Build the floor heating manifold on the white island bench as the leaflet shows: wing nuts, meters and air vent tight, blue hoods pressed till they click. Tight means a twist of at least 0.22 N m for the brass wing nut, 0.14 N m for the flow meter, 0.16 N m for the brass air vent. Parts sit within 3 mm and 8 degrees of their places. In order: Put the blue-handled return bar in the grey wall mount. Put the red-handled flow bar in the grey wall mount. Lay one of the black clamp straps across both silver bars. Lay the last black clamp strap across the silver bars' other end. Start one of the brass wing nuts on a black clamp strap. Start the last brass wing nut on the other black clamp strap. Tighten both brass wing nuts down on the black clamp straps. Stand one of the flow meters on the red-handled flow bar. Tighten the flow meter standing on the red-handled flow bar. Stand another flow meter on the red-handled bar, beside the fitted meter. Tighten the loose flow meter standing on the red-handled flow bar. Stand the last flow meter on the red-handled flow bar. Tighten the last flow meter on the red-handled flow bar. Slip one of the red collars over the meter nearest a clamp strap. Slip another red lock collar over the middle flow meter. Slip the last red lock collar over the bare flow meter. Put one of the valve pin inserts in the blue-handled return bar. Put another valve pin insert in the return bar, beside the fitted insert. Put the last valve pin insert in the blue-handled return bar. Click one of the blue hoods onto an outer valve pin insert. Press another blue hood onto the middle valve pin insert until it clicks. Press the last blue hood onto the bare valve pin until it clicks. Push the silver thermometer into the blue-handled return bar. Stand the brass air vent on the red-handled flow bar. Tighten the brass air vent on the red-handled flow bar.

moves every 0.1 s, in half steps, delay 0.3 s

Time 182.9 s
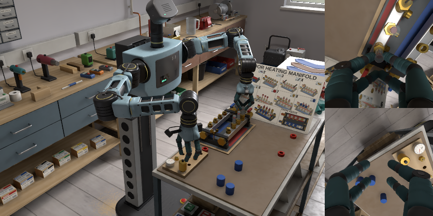C527 R519673501501600500464500593031t519477631i519523631m481523631r481477631e444628516 L598682614500600500407500537010t519513630i519488630m481494627r481505627e595614690

L514498488500628498500
L510498492500582498500
L506498498500540500500
hold
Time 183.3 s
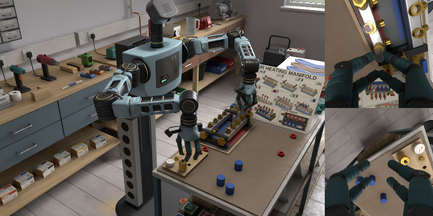C527 R519673501501600500464500593031t519477631i519523631m481523631r481477631e444627516 L600682612500600500463500593010t519513630i519487630m481494627r481505627e595615688

hold
hold
hold
L504496504500496500500t499489495i500517492m500511494r500489494
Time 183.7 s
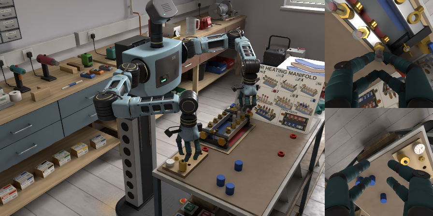C527 R519673501501600500464500593031t519477631i519523631m481523631r481477631e445627516 L601682611500600500480500598010t519513630i519487630m481494627r481505627e595615687

L506496506500492500500t500496498i500506497m500504498r500496498
L506496506500490500500t500501500i500499500m500499500r500501500
L504496508500482500500t500503500i500497500m500497500r500503500
L500498512500448500500t500503500i500497500m500497500r500503500
L493498516500408500500
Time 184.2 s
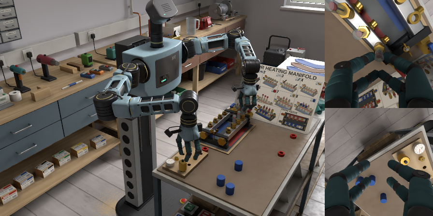C527 R519673501501600500464500593031t519477631i519523631m481523631r481477631e445627516 L601682611500600501478499598012t519514630i519486630m481493627r481506628e595615687

L487498518500376498500m500496501r500505501
L483498519500362498500t499501500i500498500m500494502r500507502e496492514
L481500517500358500500t499501501m500492503r500508503e496488510
L478500513500356500500t499501501e498492506
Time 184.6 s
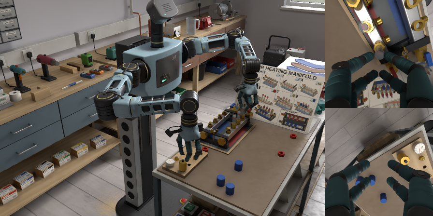C527 R519673501500600500464500593031t519477631i519523631m481523631r481477631e445627516 L601682613500600500442500582018t519517630i519483630m481490627r481509628e595615689

L478500507500356500500t500501501i500499501m500495502r500505502e498492506
L476500503500356500500t500501500
L476500499500356500500m500498501
L476498495500356500500
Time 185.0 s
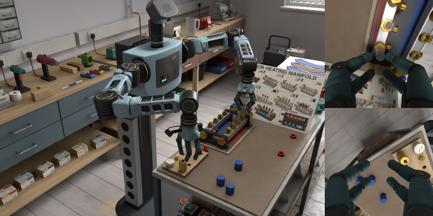C527 R519673501500600500464500593031t519477631i519523631m481523631r481477631e444627516 L598682615500600500402500517020t518518631i519482631m481483630r481517630e595613691

L480498491500356500500e502492486
L482498487500354500500e501488480
L485498484500354500500e501488478
L489500482500362500500t500495500i500506500m500505500r500495500e501490476
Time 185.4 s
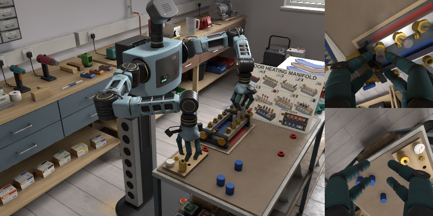C527 R519673501500600500464500593031t519477631i519523631m481523631r481477631e445627516 L594682614500600500418500442022t519519631i519481631m481481631r481518631e595613690

L494500486500398500500
L496500492500440500500m500505500r500495500
L498498498500472500500t500497499i500505498m500505498r500496498
L498498502500496500500t500490496i500516493m500515494r500485494
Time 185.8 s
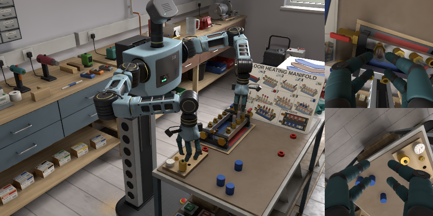C527 R519673501500600500464500593031t519477631i519523631m481523631r481477631e444627516 L592682611500600500479500402015t519516631i519485631m481484631r481516631e595611687

L500498510500540500500t500487494i500521490m500519491r500481491
L503498516500588500500t500488495i500519491m500515493r500485493
L507498522498624500500t500487495i500520491m500512494r500488494
L511498522498640500500i500520490m500512494r500488494e499508520
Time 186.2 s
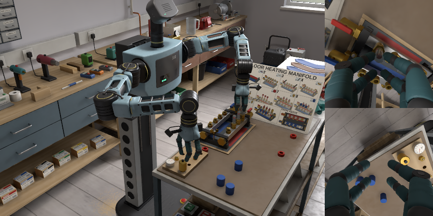C527 R519673501500600500464500593031t519477631i519523631m481523631r481477631e444627516 L592682611500600500486500401010t519514630i519487631m481494628r481506628e595611686

L515498522498646500500t500486494i500521489m500513493r500487493e499508516
L517498517500648500500i500520491r500488494e498502514
L520498515500650500500t499487495i500518491m500511494
L522498511500650500500t499488495i500518492m500511495r500489495
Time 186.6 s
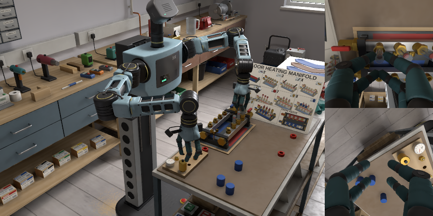C527 R519673501500600500464500593031t519477631i519523631m481523631r481477631e444627516 L594682614500600500425500434009t519514630i519488631m481494628r481506628e595612689

L524498507498650500500i500517492m500510495r500490495
L524498503498648500500e502506496
L524498499498648500500t499489496i500516493m500509496r500491496e502502492
L522498493500648498500
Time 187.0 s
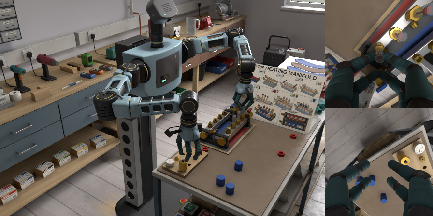C527 R519673501501600500464500593031t519477631i519523631m481523631r481477631e444627516 L597682614500600500400500510010t519514630i519488631m481494628r481506628e595614690

L520498489500648498500i500515493m500508496r500492496
L518498487500642500500t499490496
L514498492498604500500i501514494m500507497r500493497
L510498498498560500500i501514494r500494497
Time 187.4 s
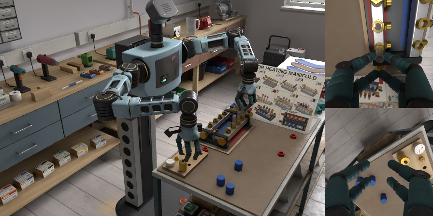C527 R519673501501600500464500593031t519477631i519523631m481523631r481477631e444627516 L600682613500600500439500579010t519514631i519488631m481494628r481506628e595614689

Lt499491497i501514494m500506497
Li501514494
Li501514494
Lt499492497i501513494m500505498r500495498
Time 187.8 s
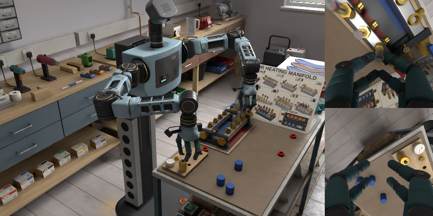C527 R519673501501600500464500593031t519477631i519523631m481523631r481477631e445627516 L600682611500600500480500598010t519514630i519487631m481494628r481506628e596615687

L508500506t500496499i500507498m500503499r500497499
L510500508500494500500t500500499i500501500m500501500r500500499
L510500508500490500500t500502500i500498500m500498500r500502500
L508502508500488500500t500504500i500496500m500496500r500504500
L500500508500466500500t500504500i500496499m500495500r500504500
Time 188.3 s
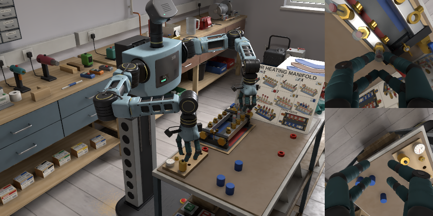C527 R519673501501600500464500593031t519477631i519523631m481523631r481477631e445627516 L601682611500600500480500598012t519514631i519486632m481493629r481507629e596615688

L492500512500428500500t500503500i500496499m500494500r500505500e498492506
L489498516500390498500m500493501r500507501
L485498518502368500500m500493502r500507502
L483498519500360500500
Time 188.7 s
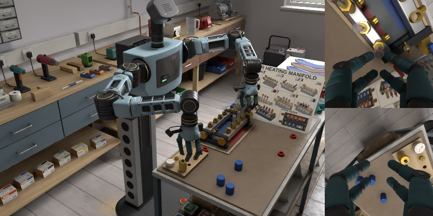C527 R520673501500600500464500593031t519477631i519523631m481523631r481477631e445627516 L602682612500600500464500593020t519518631i519482631m481489629r481511628e595615688

L480500515500356500500t499501500m500496501r500504501
L478500511500356500500m500498501r500502501e498494504
L476500505500356500500r500502501e498490500
L476498501500356500500e498486496
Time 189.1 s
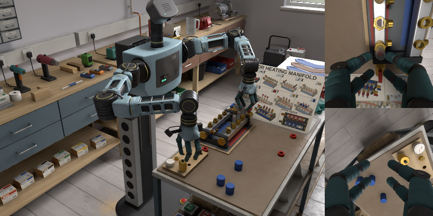C527 R519673501500600500464500593031t519477631i519523631m481523631r481477631e444627516 L599682615500600500411500545022t519519631i519481631m481483630r481517630e595615691

L476498497500356500500
L478498493500354500500
L482500489500354500500t500499500
L484500487500354500500
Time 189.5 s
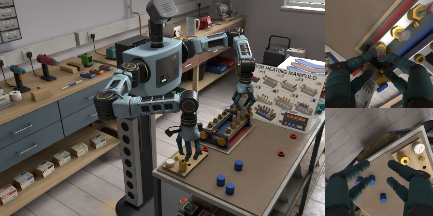C527 R519673501500600500464500593031t519477631i519523631m481523631r481477631e445628516 L596682615500600500405500469023t518520631i519481631m481481631r481519631e595613691

L487500482500356502500e501488476
L489498484500378500500t500496500i500504500m500505500r500495500e501488478
L494498490500420500500
L496498496500458500500t500496500m500505500r500495500
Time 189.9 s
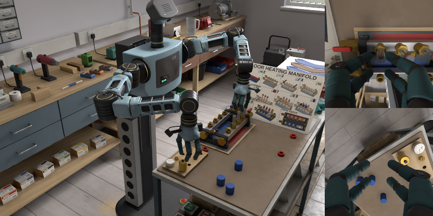C527 R519673501500600500464500593031t519477631i519523631m481523631r481477631e445628516 L593682613500600500456500410022t518519631i519481631m481481631r481519631e595612688

L498500500500482500500t500496500i500504500m500503500r500496500
L500500506500516500500t500497499i500504499m500505498r500495498
L502500514500564500500t500490496i500515494m500516493r500484493
L507500520500608500500t500486493i500520490m500521489r500479489
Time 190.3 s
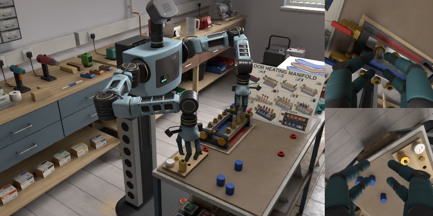C527 R519673501500600500464500593031t519477631i519523631m481523631r481477631e444627516 L593682611500600500490500400015t518516631i519485631m481486631r481514631e595611686

L511500524500634500500t500486493i500520490m500519490e499508520
L513498524498646500500i500517491m500514492e499508516
L517498521498650500500t500485494i500518491m500515492r500485492e499506516
L521498517500650500500t500483492i500520489m500518489r500482489e500510512
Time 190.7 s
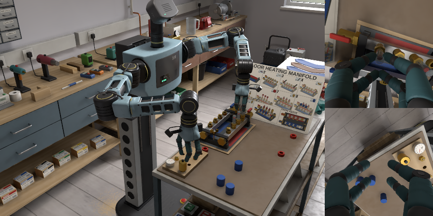C527 R519673501500600500464500593031t519477631i519523631m481523631r481477631e444627516 L594682613500600500449500414008t519514630i519490629m481495628r481506628e595612688

L522498515500650500500t500482491i500521488m500519488r500481488e500508506
L524498511500650500500e500504504
L526498507500650500500t499482492r500482489
L526498503500650500500r500481489
